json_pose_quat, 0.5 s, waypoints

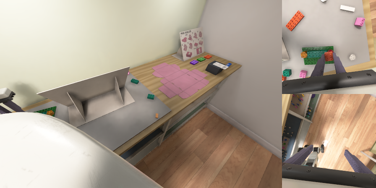R 329 -361 307, 0 0 -100, -17 -99 0, 128. L 61 785 82, 0 0 -100, -84 54 0, 30. Base. Head 30 46. Camera 140 40 564, 60 35 -72, 50 -87 0
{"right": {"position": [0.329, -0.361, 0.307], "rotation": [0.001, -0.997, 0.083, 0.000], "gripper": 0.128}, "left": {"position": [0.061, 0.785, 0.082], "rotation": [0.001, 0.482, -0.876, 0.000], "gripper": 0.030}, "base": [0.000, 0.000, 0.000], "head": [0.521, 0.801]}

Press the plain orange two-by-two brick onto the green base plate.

{"right": {"position": [0.330, -0.361, 0.307], "rotation": [0.000, -0.997, 0.083, 0.001]}, "left": {"position": [0.059, 0.785, 0.082], "rotation": [-0.001, 0.482, -0.876, 0.000], "gripper": 0.000}, "base": [0.000, 0.000, -0.088], "head": [0.520, 0.801]}
